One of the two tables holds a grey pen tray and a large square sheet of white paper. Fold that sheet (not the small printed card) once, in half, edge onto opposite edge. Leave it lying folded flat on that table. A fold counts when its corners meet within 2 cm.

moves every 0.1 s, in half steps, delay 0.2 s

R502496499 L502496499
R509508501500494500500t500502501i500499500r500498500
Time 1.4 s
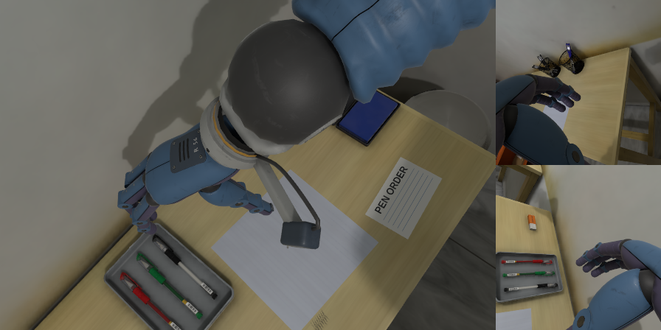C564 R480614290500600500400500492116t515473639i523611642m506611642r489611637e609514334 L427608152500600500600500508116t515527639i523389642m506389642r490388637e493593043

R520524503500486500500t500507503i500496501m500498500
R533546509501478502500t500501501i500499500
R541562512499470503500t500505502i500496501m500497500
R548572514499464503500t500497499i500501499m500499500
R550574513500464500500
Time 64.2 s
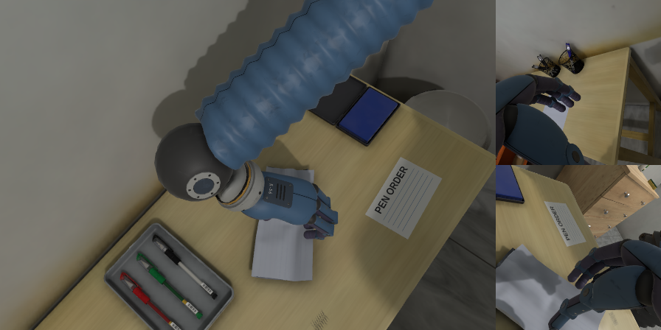C564 R503655301501600501599499487050t515509644i523575642m506575642r489576638e577552351 L427608152500600500600500508116t515527639i523389642m506389642r490388637e493594043

R501518491
R503514497499498503500
R504512499500498504500
R504510499501500504500
R504510499501500504500
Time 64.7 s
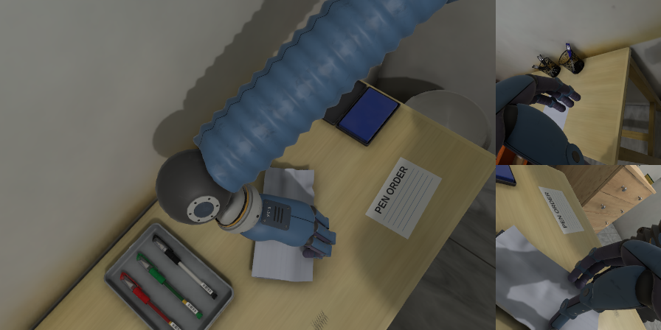C564 R503661296501600500599499486050t515509644i523575642m506575642r489576638e574561353 L427608152500600500600500508116t515527639i523389642m506389642r490388637e493594043

R504510500500500504500
R504508500500500504500
R504506500501500504500
R502504499501500504500t500501500r500498500
R500504500t500505501i500498500m500499500r500494500
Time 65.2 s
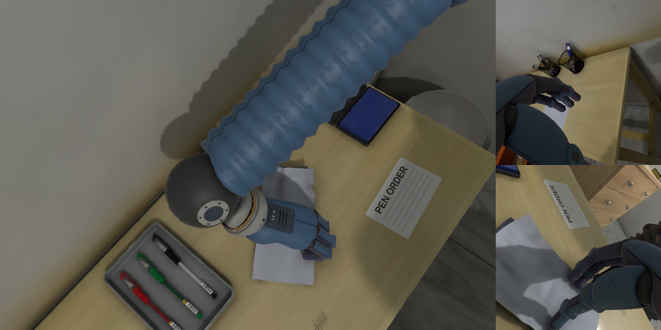C564 R503664296498600500599502486051t515509644i523575642m506575642r489576638e574563353 L427608152500600500600500508116t515527639i523389642m506389642r490388637e493594043

R498504501t500509501i499495500m500498500
R496504501501500502500
R496504500501500504500t500508501m500498500r500498500
R496504500t500507501i500496500m500497500r500498500
R498504501499500503500t500507501i500495500r500497500
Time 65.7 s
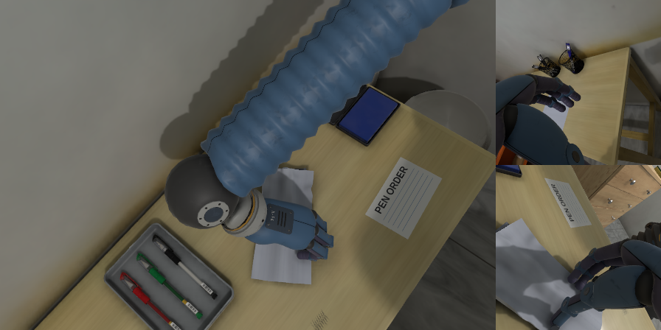C564 R502664297496600501599504486044t515514644i523572642m506573642r489570638e574563353 L427608152500600500600500508116t515527639i523389642m506389642r490388637e493594043

Rm500497500
R504504500t500506501i500496500m500498500r500497500
Rm500498500
R504504499t500504500
Rt500503500i500499500r500499500
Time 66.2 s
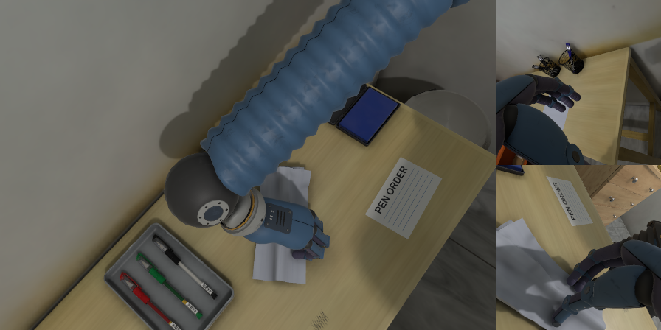C564 R501664297495600501599506486036t514517645i523568641m506569641r489566638e575563353 L427608152500600500600500508116t515527639i523389642m506389642r490388637e493594043

Rt500502500
Rr500498500
Rt500502500r500499500
R504502499t501500500i500501501m500501501r500502500
R506500498499500498500t500497500i500503501m500503501r500506500
R506498500t500495500i500504501m500504501r500508500
R506494500499500498500t500496500m500503501r500505500
R506490498501500497500t500495500i500505501m500505501r500504500
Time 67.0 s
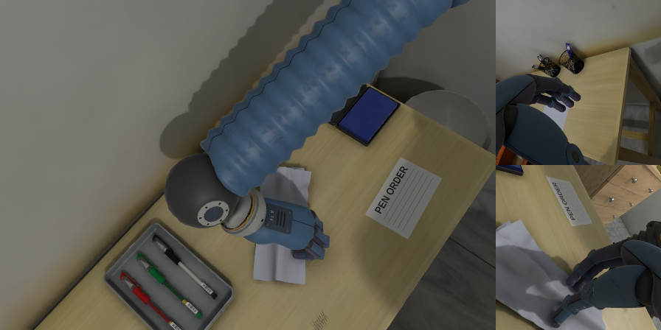C564 R501664297495600501599505486038t515515644i523568641m506568642r489568638e575563353 L427608152500600500600500508116t515527639i523389642m506389642r490388637e493594043

R506486498501500497500i500504501m500503500e493498498
R506480500499500498500i500503500m500503500r500503500
R506472500t500498500i500502500r500503500
R506466498m500501500
R506462498
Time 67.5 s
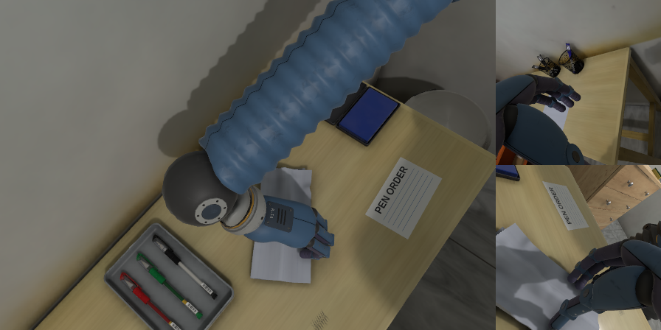C564 R502662297497600501599503486050t515509644i523574643m506574642r489574638e575561353 L427608152500600500600500508116t515527639i523389642m506389642r490388637e493594043

R504460499
R504466499
R504480499
hold
hold
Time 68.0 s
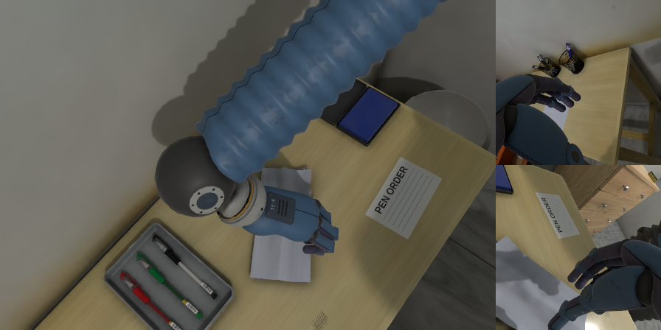C564 R503653296497600501599503486052t515508644i523575643m506574642r489576638e577554352 L427608152500600500600500508116t515527639i523389642m506389642r490388637e493594043

R511478496t500498500i500502500m500502500r500502500
R521456492t500495499i500505500m500505500r500505500e512464491
R530434488t500492499i500508500m500509500r500508500e523446487
R535422486t500490498i500510500m500510500r500510500e528442483
R537418484t501489498i500511500m500511500r500511500e535444484
